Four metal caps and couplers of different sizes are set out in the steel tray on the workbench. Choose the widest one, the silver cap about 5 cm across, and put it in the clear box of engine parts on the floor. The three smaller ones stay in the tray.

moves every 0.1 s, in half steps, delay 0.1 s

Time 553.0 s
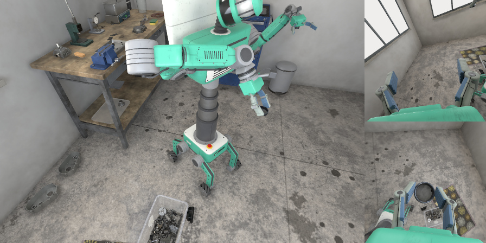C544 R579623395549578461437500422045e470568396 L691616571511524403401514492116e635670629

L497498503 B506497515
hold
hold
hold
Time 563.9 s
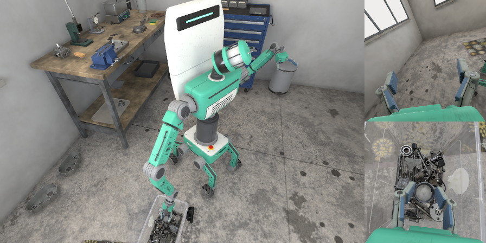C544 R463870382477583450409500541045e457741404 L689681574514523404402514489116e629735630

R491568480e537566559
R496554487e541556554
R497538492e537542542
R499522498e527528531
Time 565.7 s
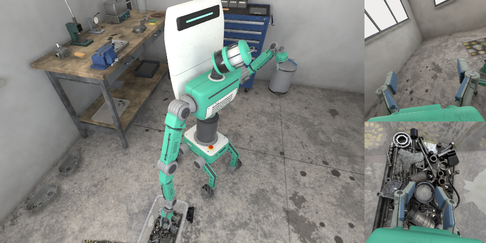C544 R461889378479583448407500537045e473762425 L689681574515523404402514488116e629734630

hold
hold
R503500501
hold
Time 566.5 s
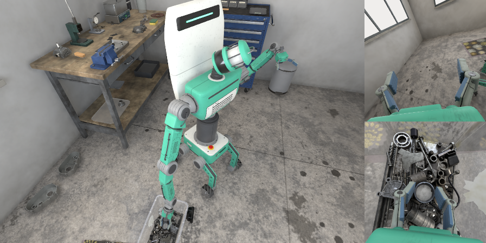C544 R462889378479583448407500537045e473761424 L689681574514523404402514488116e629734630

hold
R500500500500500500512
hold
hold
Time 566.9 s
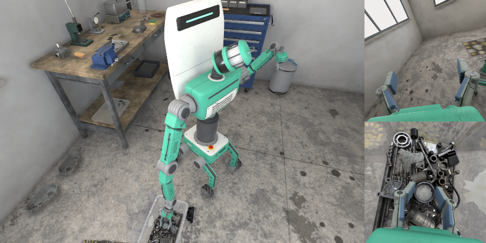C544 R462889378479583448407500537045e473762424 L689681574514523404402514488116e629734630

hold
hold
hold
R500494500
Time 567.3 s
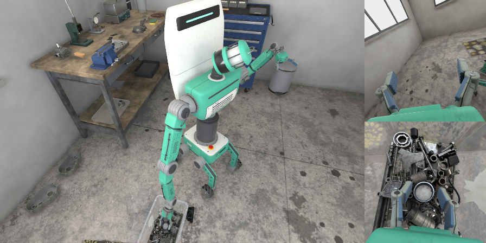C544 R462889378479583448407500537057e473762424 L689681574514523404402514488116e629734630

R500482500
R499466498
R497448499
R500430500
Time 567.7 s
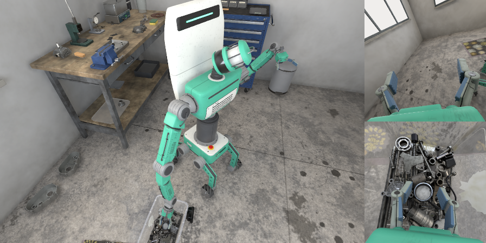C544 R462884378479583448407500537057e468757419 L689681574515523404402514488116e629735630

R503414503
R504404505500500500503
R505400509
R508402512500500500510
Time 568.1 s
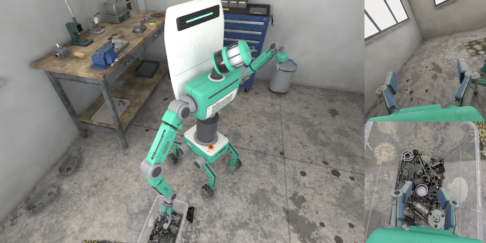C544 R462865379478583448407499537057e453741407 L689681574515523404402514488116e629735630

R510404518
R511408520499500498513
R512420517
R511436515500500500500
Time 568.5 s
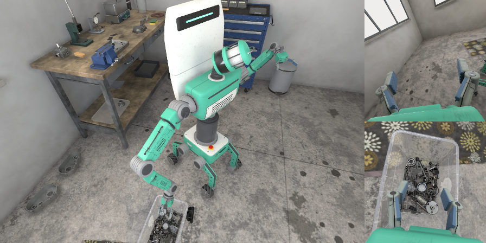C544 R465844383479583448407500537073e443724400 L689681574515523404402514488116e629735630

R508452512
R504468507
R503486503
R501496502500500500503
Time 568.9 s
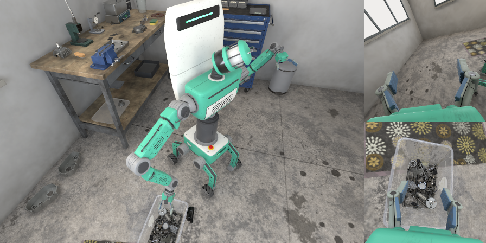C544 R466835385479583448407500537073e440716399 L689681574515523404402514488116e629735630

Re496502506
hold
hold
hold
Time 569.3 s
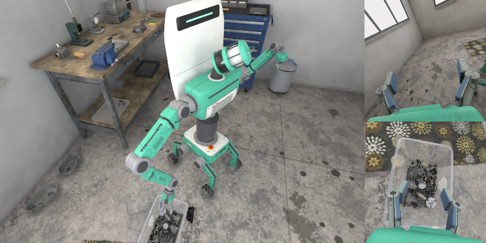C544 R466835385479583448407500537073e439716399 L689681574515523404402514488116e629734630

hold
hold
hold
hold
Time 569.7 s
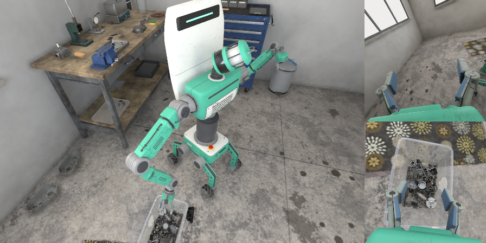C544 R466835385479583448407500537076e439716399 L689681574515523404402514488116e629734630

hold
hold
hold
hold
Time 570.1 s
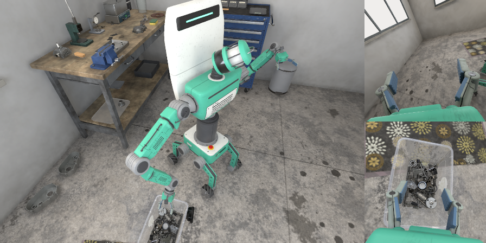C544 R466835385479583448407500537076e439716399 L689681574515523404402514488116e629734630

done
